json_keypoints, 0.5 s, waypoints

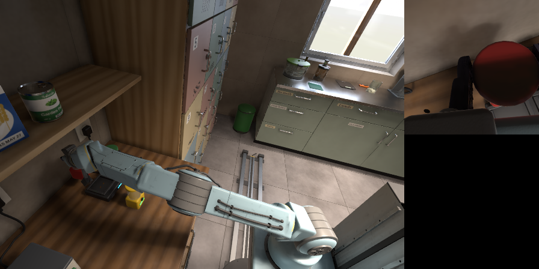R 915 6 197, 85 -17 -50, -20 -98 1, 57. Base. Camera 380 367 748, 12 -77 -62, -96 -25 12
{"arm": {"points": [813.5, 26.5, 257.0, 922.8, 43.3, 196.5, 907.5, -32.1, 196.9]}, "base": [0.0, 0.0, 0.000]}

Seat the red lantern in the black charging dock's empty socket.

{"arm": {"points": [760.8, 36.9, 246.0, 869.2, 27.0, 185.4, 842.9, -35.1, 186.0]}, "base": [0.0, -0.7, 0.000]}
